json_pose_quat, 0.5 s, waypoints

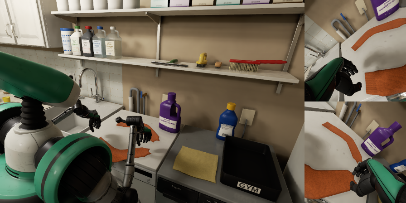R 504 -87 932, 0 0 -100, 99 17 0, 21, tips 16 31 122, 21 66 124, 4 69 125, -12 71 122, -27 73 109. L 451 230 942, 0 0 -100, -98 -18 0, 30, tips 15 -25 124, 21 -69 125, 4 -70 125, -12 -71 122, -27 -73 109. Base. Camera -155 -549 1510, 80 48 -37, 52 -85 3
{"right": {"position": [0.504, -0.087, 0.932], "rotation": [0.003, -0.643, -0.765, -0.001], "gripper": 0.021, "thumb": [0.016, 0.031, 0.122], "index": [0.021, 0.066, 0.124], "middle": [0.004, 0.069, 0.125], "ring": [-0.012, 0.071, 0.122], "little": [-0.027, 0.073, 0.109]}, "left": {"position": [0.451, 0.230, 0.942], "rotation": [0.001, -0.768, 0.640, 0.001], "gripper": 0.030, "thumb": [0.015, -0.025, 0.124], "index": [0.021, -0.069, 0.125], "middle": [0.004, -0.070, 0.125], "ring": [-0.012, -0.071, 0.122], "little": [-0.027, -0.073, 0.109]}, "base": [0.000, 0.000, 0.000]}

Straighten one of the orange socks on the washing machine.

{"right": {"position": [0.537, -0.084, 0.903], "rotation": [0.001, -0.599, -0.801, -0.003], "gripper": 0.031, "thumb": [0.015, 0.023, 0.125], "index": [0.021, 0.070, 0.125], "middle": [0.004, 0.071, 0.126]}, "left": {"position": [0.460, 0.193, 0.908], "rotation": [0.002, -0.803, 0.595, -0.003], "gripper": 0.032, "thumb": [0.015, -0.024, 0.124], "index": [0.021, -0.070, 0.126], "ring": [-0.012, -0.070, 0.122]}}
